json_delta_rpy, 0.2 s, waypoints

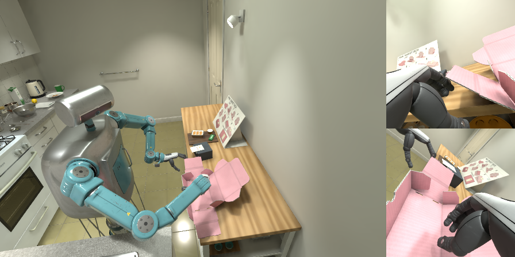R 547 -87 81, 3 13 -99, 34 93 13, 22, tips 15 28 124, 22 66 125, 4 64 125. L 442 165 46, 58 -21 -79, -78 -42 -46, 60, tips 15 -10 125, 22 -84 125, 4 -84 125. Base. Camera 454 -798 911, 7 85 -52, 99 -12 -6

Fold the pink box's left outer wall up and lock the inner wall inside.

{"right": {"position": {"x": 13.8, "y": -38.2, "z": 28.1}, "rotation": {"roll": -0.7, "pitch": -0.5, "yaw": 8.2}, "grip": 0.29, "thumb": {"thumb_x": 0.1, "thumb_y": -3.3, "thumb_z": 0.2}, "index": {"index_x": 0.0, "index_y": 1.8, "index_z": 0.2}, "middle": {"middle_x": 0.1, "middle_y": 4.8, "middle_z": 0.3}}, "left": {"position": {"x": 0.2, "y": -0.3, "z": -0.7}, "grip": 0.63, "thumb": {"thumb_x": 0.2, "thumb_y": 0.1, "thumb_z": 0.0}, "index": {"index_x": 0.0, "index_y": 0.2, "index_z": 0.0}, "middle": {"middle_x": 0.0, "middle_y": -0.2, "middle_z": 0.0}}, "base": {"forward": 0.1, "left": 0.0, "turn_left": 0.0}}
